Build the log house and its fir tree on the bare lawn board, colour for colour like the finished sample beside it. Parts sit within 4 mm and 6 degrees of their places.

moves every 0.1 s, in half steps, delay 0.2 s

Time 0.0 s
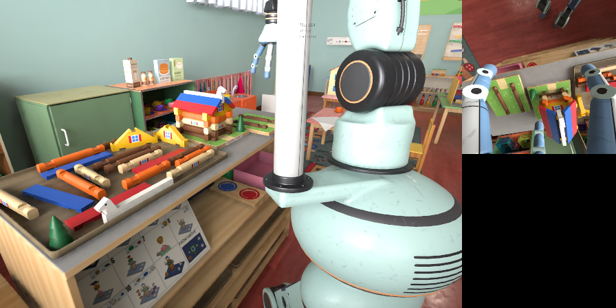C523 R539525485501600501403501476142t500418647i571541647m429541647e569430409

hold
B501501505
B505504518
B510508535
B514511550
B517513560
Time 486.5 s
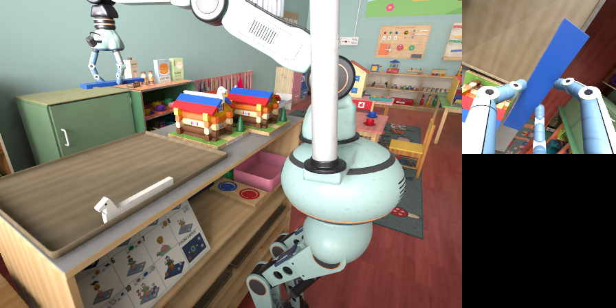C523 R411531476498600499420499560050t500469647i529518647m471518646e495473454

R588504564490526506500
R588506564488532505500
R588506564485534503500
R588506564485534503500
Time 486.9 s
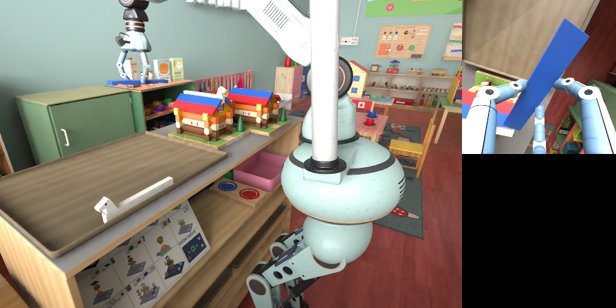C523 R428532488494600493431501573050t500469647i529518647m471518646e511456460

R587504565485534503500
R586504564483532502500
R586506564484532500500
R584506563485532499500
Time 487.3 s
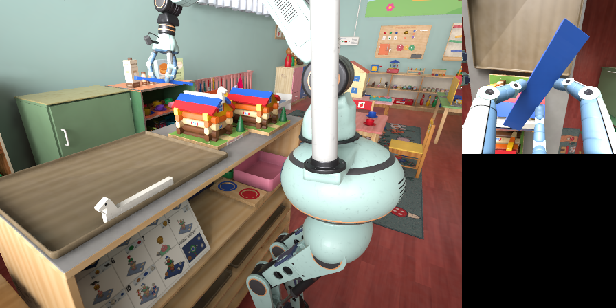C523 R449534504487597481454511588050t500469647i529518647m471518646e524449465

R587504563482532499500
R586504564482530499500
R586506564483530498500
R586506564481532497500
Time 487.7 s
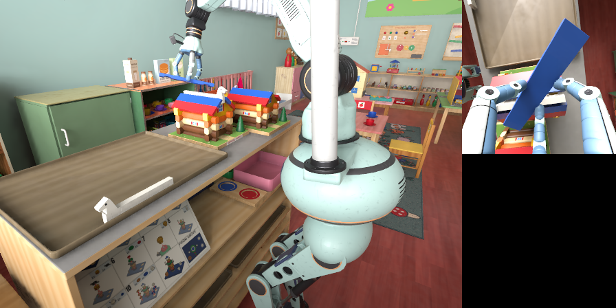C523 R466534516482595473474521594050t500469647i529518647m471518646e532447471

R584504563481530497500
R586506564480530494500
R587508565480530494500
R584506563480528496500
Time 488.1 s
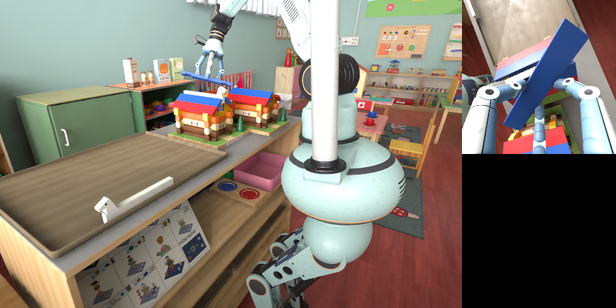C523 R485536530477591465498536593050t500469647i529518647m471518646e538449480

R586506564479528493500
R587506565479530493500
R584506563479528493500
R587506563479526493500
